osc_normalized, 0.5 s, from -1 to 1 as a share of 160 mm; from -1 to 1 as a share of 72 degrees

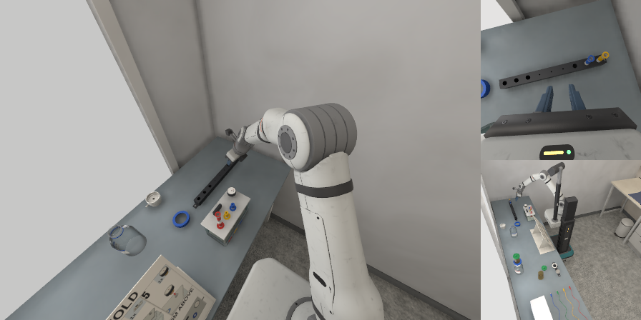R 441 532 168, 7 43 -90, 99 -14 0, 31. Base. Head 33 46. Camera -9 193 755, 59 37 -72, 54 -84 0

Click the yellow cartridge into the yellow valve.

[0.651, 0.313, -0.194, 0.018, -0.004, -0.047, 0.44, 0.000, 0.000, 0.000, 0.000, 0.000]
